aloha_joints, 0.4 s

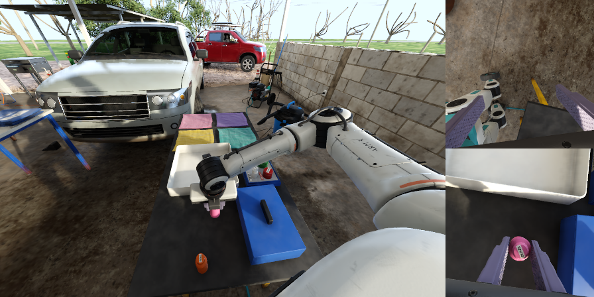R joints 86 39 -104 119 64 -82 107, 430 -162 72, 25 -11 -96, -39 -92 0, 36. L joints 112 72 -76 121 116 -116 -35, 320 320 338, 0 0 -100, 100 0 0, 128. Torso joints 387. Base. Head -29 37. Camera 146 -42 570, 70 -38 -61, -48 -88 0
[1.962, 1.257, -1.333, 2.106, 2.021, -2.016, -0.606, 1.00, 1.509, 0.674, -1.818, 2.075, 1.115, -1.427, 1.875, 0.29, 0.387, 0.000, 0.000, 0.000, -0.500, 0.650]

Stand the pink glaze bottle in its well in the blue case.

[1.960, 1.258, -1.335, 2.108, 2.019, -2.014, -0.606, 1.00, 1.637, 0.772, -1.745, 2.126, 1.271, -1.496, 1.779, 0.24, 0.389, 0.000, 0.000, 0.000, -0.499, 0.652]
